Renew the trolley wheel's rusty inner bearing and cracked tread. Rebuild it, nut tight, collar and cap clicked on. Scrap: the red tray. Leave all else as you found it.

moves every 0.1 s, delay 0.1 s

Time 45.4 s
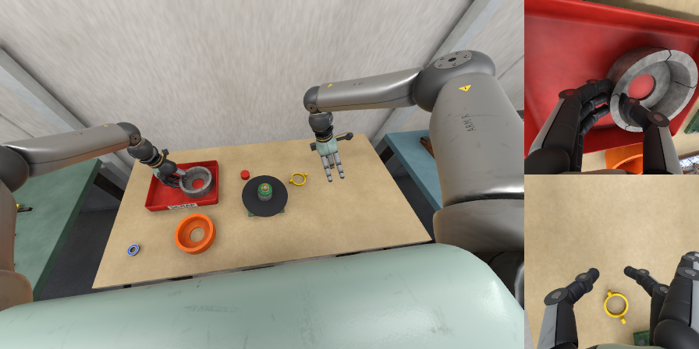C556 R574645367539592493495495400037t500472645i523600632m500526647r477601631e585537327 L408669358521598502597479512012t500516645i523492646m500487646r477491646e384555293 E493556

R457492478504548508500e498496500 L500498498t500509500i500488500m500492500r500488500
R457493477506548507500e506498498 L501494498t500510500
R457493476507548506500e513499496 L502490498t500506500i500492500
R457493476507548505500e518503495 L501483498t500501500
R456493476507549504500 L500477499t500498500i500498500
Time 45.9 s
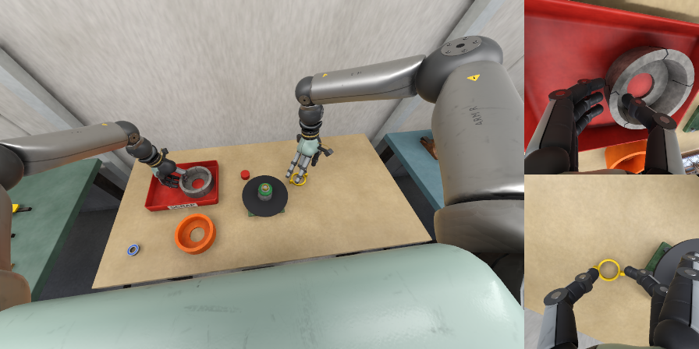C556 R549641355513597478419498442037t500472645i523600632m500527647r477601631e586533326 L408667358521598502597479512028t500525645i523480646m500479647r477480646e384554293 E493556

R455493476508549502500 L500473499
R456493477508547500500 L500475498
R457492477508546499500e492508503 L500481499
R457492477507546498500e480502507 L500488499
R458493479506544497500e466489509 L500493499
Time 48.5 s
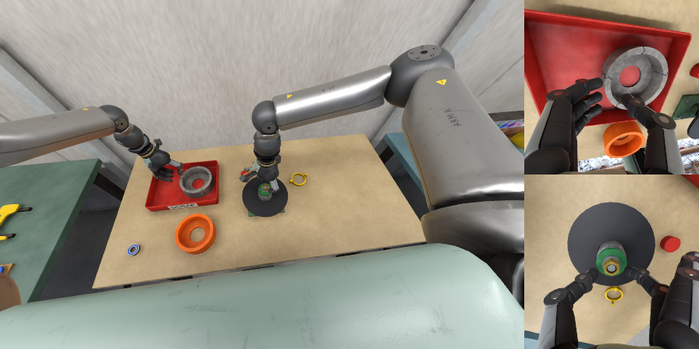C556 R507642335500600500440500580037t500472645i523600632m500527647r477601631e573537330 L408654358521598502597479512027t500523645i523479647m500479647r477479646e381546291 E493556

R501504499
hold
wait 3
Rt500503500i500503497m500496500r500502498
R500499498t500507500m500493500
Rt500510500m500490500
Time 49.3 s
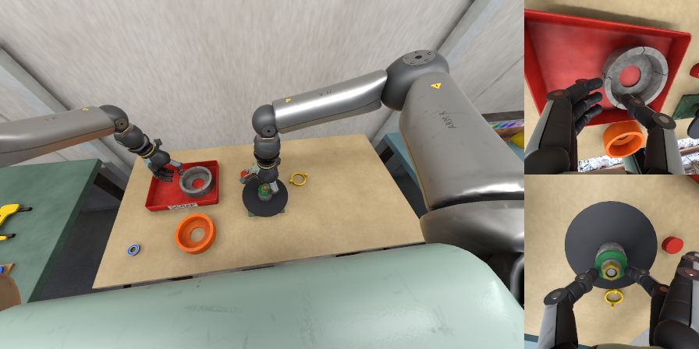C556 R507644335500600500440500580037t500472645i523599632m500526647r477601631e572539330 L408654358521598502597479512027t500523645i523479647m500479647r477479646e381546291 E493556

R500499498500499500500t500510500m500495500r500502498
Rt500505500m500495500
Rt500505498m500489496r500502498
Rt500519491i500501499m500468484r500499500
R500499499500498501500t500532482i500498502m500453467r500497503
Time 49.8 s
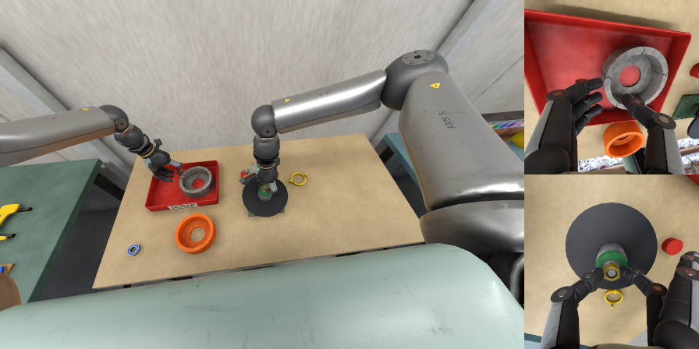C556 R506643335500600500439500579020t500480645i523599633m500518647r477600632e572539330 L408654358521598502597479512027t500523645i523479647m500479647r477479646e381546291 E493556

R501499499500488500500t500536478i500495504m500450461r500495504
R501499499500476500500t500536478i500494504m500450461r500495504e497493500
R500498499500463500500i500495504r500494504
R500498499500453500500i500495504
R501498499500448499500i500494504r500496503e492486499
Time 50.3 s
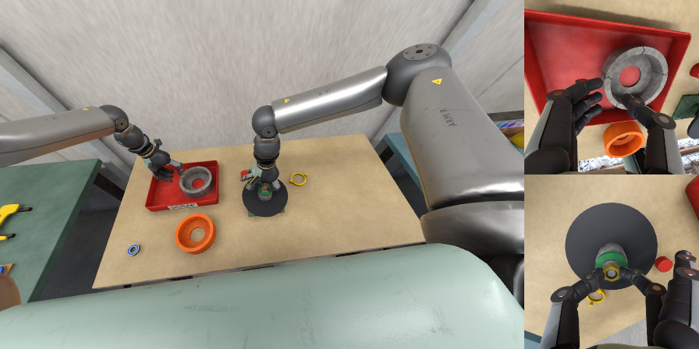C556 R506644335500600500411500546017t500482644i523592638m500516646r477591638e571537330 L408654358521598502597479512027t500523645i523479647m500479647r477479646e381546291 E493556

R501498498500447499500i500498502r500495503
R501498498500447499500
R501498499499447500500r500498501e493488499
R501498499500447500500i500500499r500498501
R501498498500447499500i500498501r500497501
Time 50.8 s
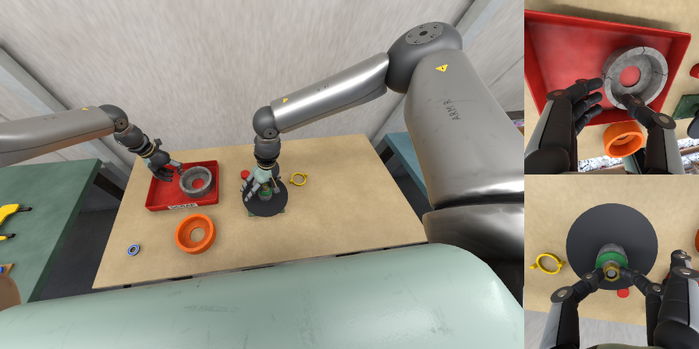C556 R506644335499600500413499450017t500482644i523588640m500516646r477586642e568530329 L408654358521598502597479512027t500523645i523479647m500479647r477479646e381547290 E493556

R501498498500447499500i500496502e488485497
R501498499500447499500i500494503r500497502
R501498498501447500500r500495502
R501498499500451500500i500495502r500496502e498498500
R501498499500469500500i500496502r500498501
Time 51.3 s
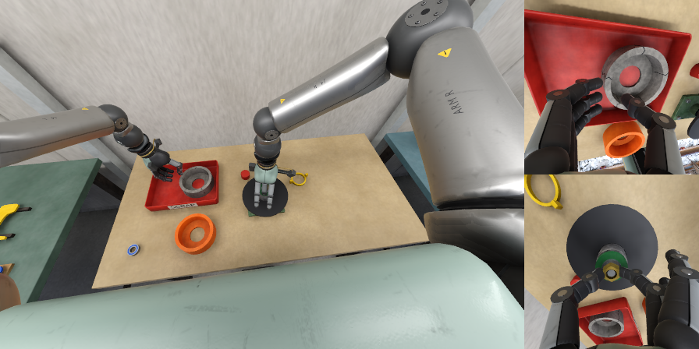C556 R507643335500600500503500400017t500482644i523581644m500516646r477579645e564523328 L408653358521598502597479512027t500523645i523479647m500479647r477479646e381546290 E493556

Ri500496502r500498500
R501498498501498500500
hold
hold
R501498498500501500500t500520491m500470485
Rt500499500i500501500m500499500
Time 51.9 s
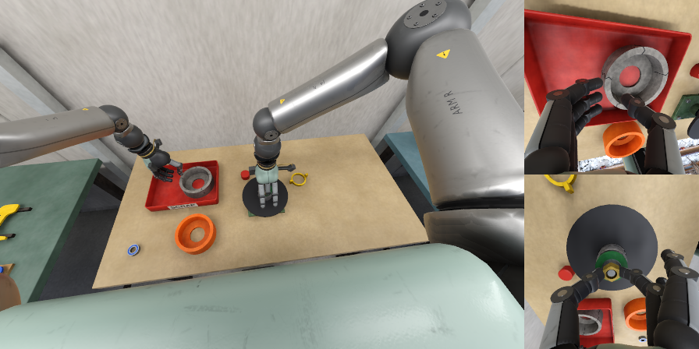C556 R507643335500600500513500401017t500482644i523578645m500516646r477577645e564523328 L408654358521598502597479512027t500523645i523479647m500479647r477479646e381546290 E493556

Rm500500501
R501499499m500501500
Rt500501499i500499500
R501500498500502500500t500500499i500501499m500501499r500502500
R501500495500512500500t500496499i500503498m500505499r500503499
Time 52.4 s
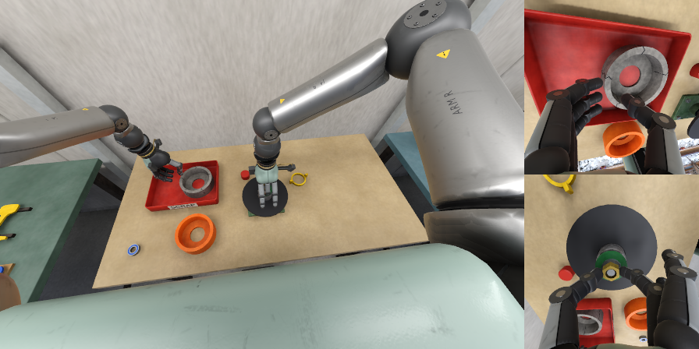C556 R506643335500600500513500401022t500479645i523578645m500518647r477577645e564523328 L408654358521598502597479512027t500523645i523479647m500479647r477479646e381546291 E493556

R500499492500524500500t500491500i500514492m500510500r500513493
R498499492500538500500t500487500i500514492m500512500r500516491
R497500494501548501500t500484500i500513492m500512501r500516490
R495500497501552501500t500482499i500512491m500512500r500513491
R494499499500554501500t500484499i500510493m500512500e498514502
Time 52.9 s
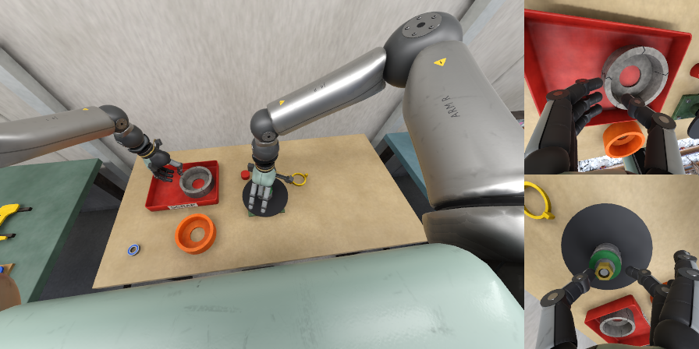C556 R505643332500600500459500409048t500465645i523592637m500530646r477593636e566528329 L408654358521598502597479512027t500523645i523479647m500479647r477479646e381546291 E493556

R493499503500554501500t500490500m500512500r500505496e497513502
R493499505500553500500t500493501i500504497m500512500r500502498e497513502
R495499506500553500500t500493501m500511500e498514502
R496500508500554501500t500491501m500511500r500501499e501515502
R498499510500554501500t500494500m500508500r500503498e501514501
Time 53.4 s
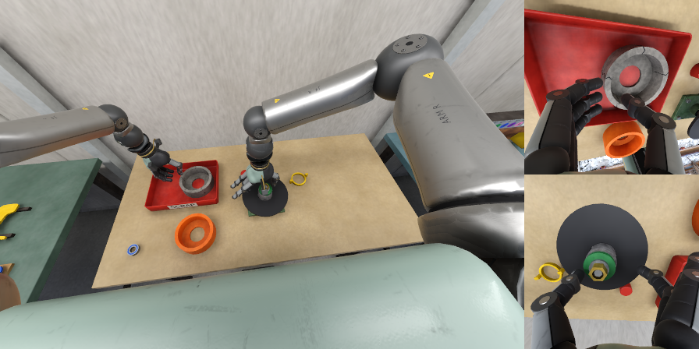C556 R501643335500600500400500496084t500447645i523603629m500549647r477600631e566536331 L408653358521598502597479512027t500523645i523479647m500479647r477479646e381546291 E493556

R501500510500554501500e503513501
R505499510500554500500r500501499
R507499509501550500500
R506501504501531500500
hold
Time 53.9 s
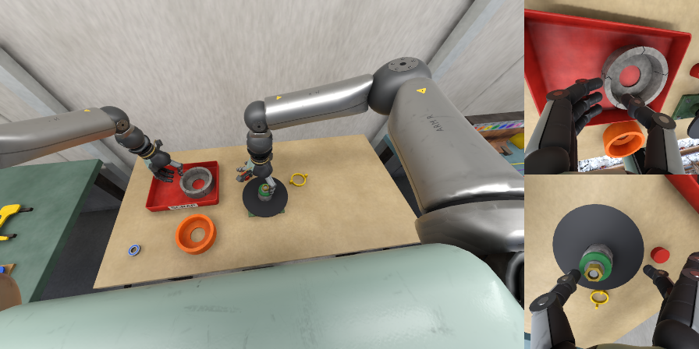C556 R502645341500600500440500580095t500443645i523603629m500555647r477603629e569544331 L408655358521598502597479512027t500523645i523479647m500479647r477479646e381547291 E493556

hold
hold
hold
hold
R501499509
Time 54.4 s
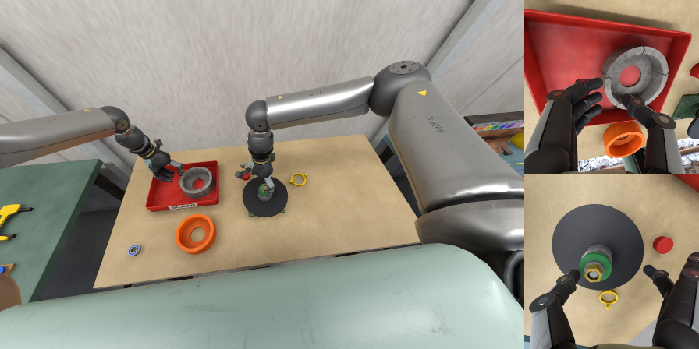C556 R502644341500600500442500582095t500443645i523603629m500555647r477602629e569544331 L408654358521598502597479512027t500523645i523479647m500479647r477479646e381547291 E493556

R501498519500500501500
R500498520
R497499516
R492499512
R487498508t500505501
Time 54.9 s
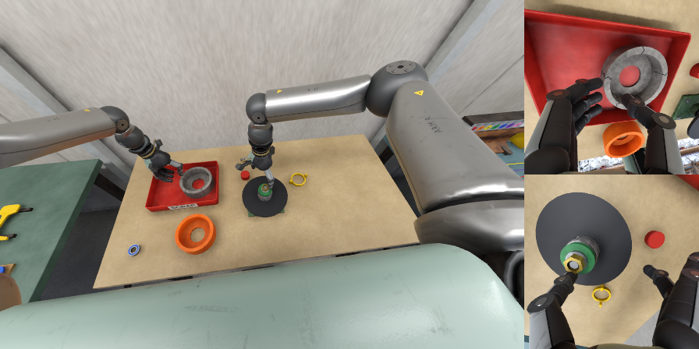C556 R502644349500600500442500582099t500439644i523603629m500555647r477602629e567544331 L408654358521598502597479512027t500523645i523479647m500479647r477479646e381547291 E493556

R483498502
R481498495t500505501e481494500
R480498487t500506501e483489500
R482499479t500504501
R494500479
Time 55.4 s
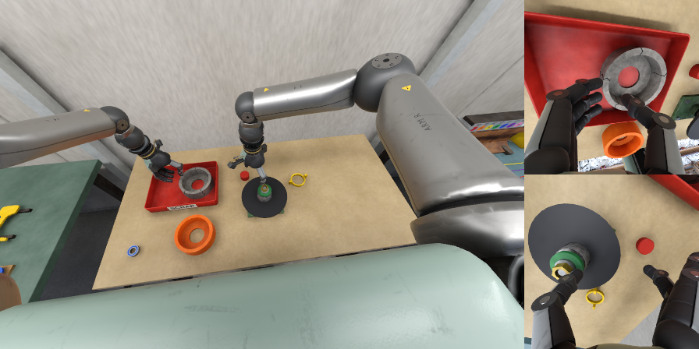C556 R494644349499600500440500580090t500448645i523603629m500555647r477602629e559541330 L408655357521598502597479512027t500523645i523479647m500479647r477479646e380547290 E493556

R503500482500502500500t500496500
R511500486t500494499
R516500491t500494499 L504499500500500501500
R517500496t500494499
R519500502t500494499
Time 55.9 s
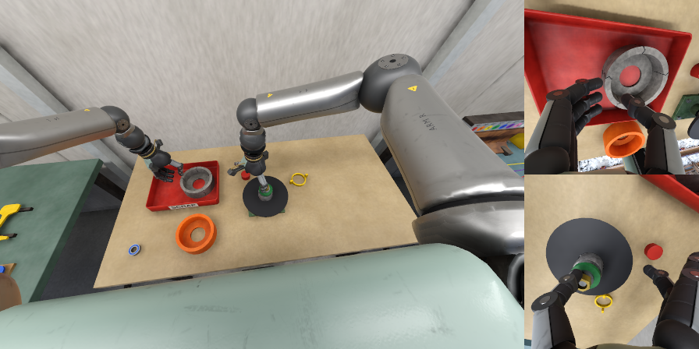C556 R498644343499600500443500582096t500442645i523603629m500555647r477602629e565541331 L409654358521598503597479512027t500523645i523479647m500479647r477479646e382547291 E493556

R516499508
R511499512
R504499514t500502500
R498498513t500503500
R492498511e487496501
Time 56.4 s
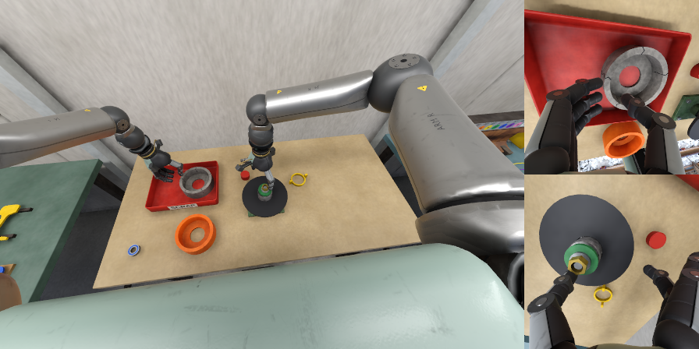C556 R502644348500600500442500582100t500438644i523603629m500555647r477602629e567541331 L408654358521598502597479512027t500523645i523479647m500479647r477479646e381547291 E493556

R487498508t500505501e484497501
R484498502t500506501
R482499494t500507501
R480498488t500507501
R479498481t500508502
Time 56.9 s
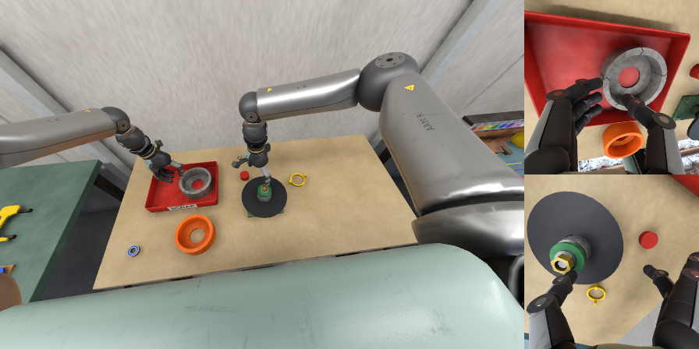C556 R498644351501600500440501580099t500439644i523603629m500555647r477602629e560540330 L408655357520598502597480512027t500523645i523479647m500479647r477479646e380547290 E493556

R481498475t500507502
R492501473
R507500481t500494500
R516500489t500492499
R519501497t500492499
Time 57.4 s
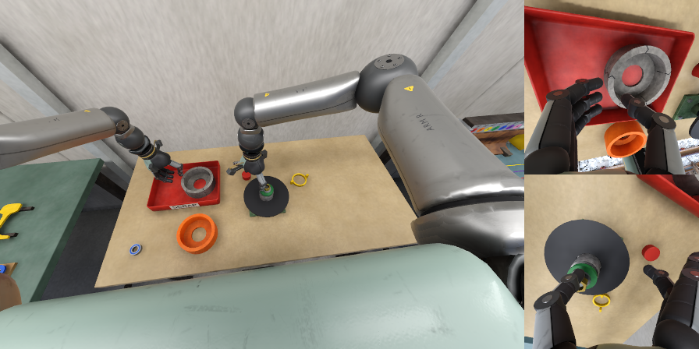C556 R497644343500600500442500581091t500447646i523603629m500555647r477602629e564541332 L409655358521598503597479512027t500523645i523479647m500479647r477479646e382547291 E493556

R519501503t500494499
R516500509t500496499
R509499512
R503498513t500501500
R497498513t500503500
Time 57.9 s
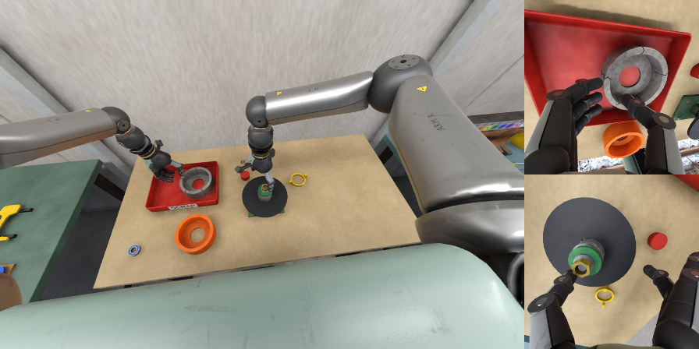C556 R502644346500600500442500582100t500438644i523603629m500555647r477602629e567541331 L408655358521598502597479512027t500523645i523479647m500479647r477479646e381547291 E493556

R492498510t500504500
R488499507e482499500
R484499502t500507501
R481498496t500508501
R480498487t500508501
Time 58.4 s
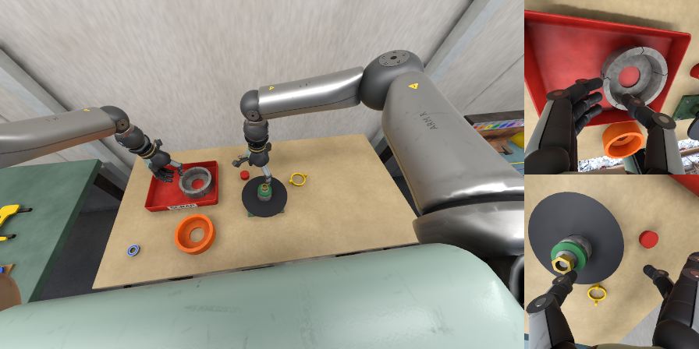C556 R499643352501600500441500581099t500439644i523603629m500555647r477602629e562540330 L408654358520598502597479512027t500523645i523479647m500479647r477479646e380547290 E493556

R481498480t500506501
R493500479
R503500481t500497500
R511500485t500495500
R515500491t500495500
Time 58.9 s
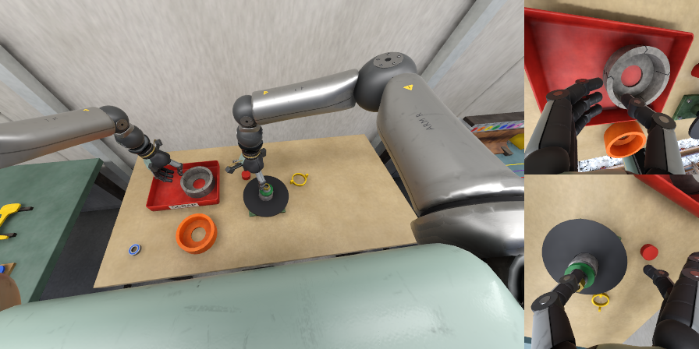C556 R495643344500600500442500581091t500447645i523603629m500555647r477602629e561540331 L409654358521598503597479512027t500523645i523479647m500479647r477479646e382547291 E493556

R517500497 L502499500
R518500503t500495499
R515499509t500497500
R511499512
R505499514t500502500
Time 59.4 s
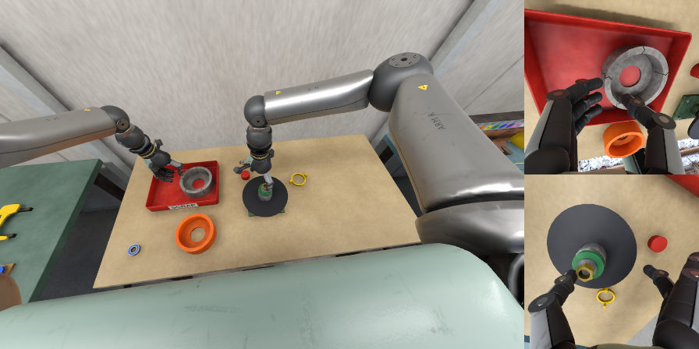C556 R502643345500600500443500582099t500438645i523603629m500555647r477602629e567541331 L408654358521598502597479512027t500523645i523479647m500479647r477479646e381547291 E493556

R498499514t500504500e490498500
R492498511t500505500e487496501
R487498507t500506501
R480499503t500507501
R474500496t500507501
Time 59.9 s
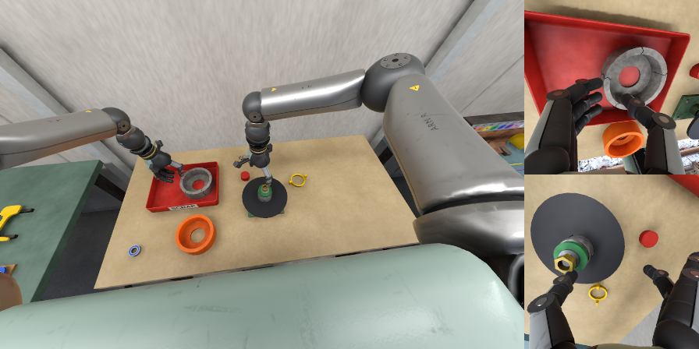C556 R499644352500600500442500581098t500440644i523603629m500555647r477602629e563541331 L408656358520598502597479512027t500523645i523479647m500479647r477479646e381547291 E493556

R475499483
R487499474t500499500
R504499473t500498500
R519500477t500498500
R528500488t500498500
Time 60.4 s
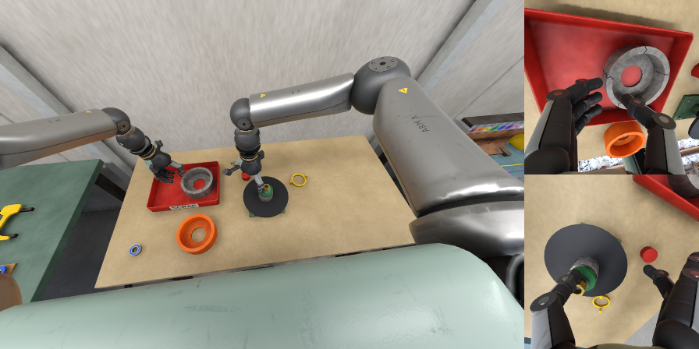C556 R494644342500600500442500582094t500444645i523603629m500555647r477602629e560542331 L409656358521598503597479512027t500523645i523479647m500479647r477479646e382547291 E493556

R529500497e524495499
R519499500e514495499
Re504499500
hold
R500500499
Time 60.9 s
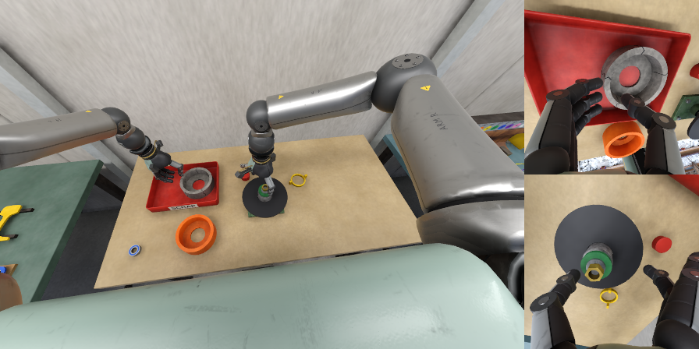C556 R502644340499600500442500582095t500443645i523603629m500555647r477602629e569541331 L408656358521598502597479512027t500523645i523479647m500479647r477479646e381548291 E493556

hold
hold
hold
hold
R501498510 Le501506501
